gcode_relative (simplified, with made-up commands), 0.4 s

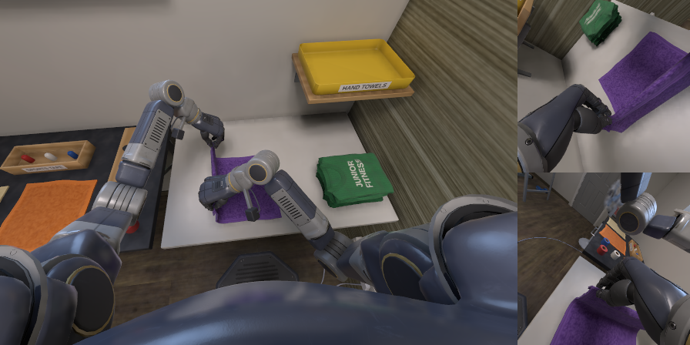R 310 111 960, 0 19 -98, -1 98 19, 0, tips 15 39 125, 21 53 126, 1 52 126, -12 47 122, -28 49 109. L 556 116 957, 8 17 -98, -1 99 17, 0, tips 16 -40 125, 22 -54 127, 6 -50 125, -13 -47 122, -28 -49 109. Base. Head -6 60. Camera 100 -6 1510, 49 -5 -87, -11 -99 0

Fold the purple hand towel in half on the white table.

T1 G91 G1 X1.5 Y-40.1 Z-2.7 A2.6 B0.1 C0.0 S0.0
T2 G91 G1 X1.0 Y-40.3 Z-2.1 A3.1 B-0.9 C-0.6 S0.0
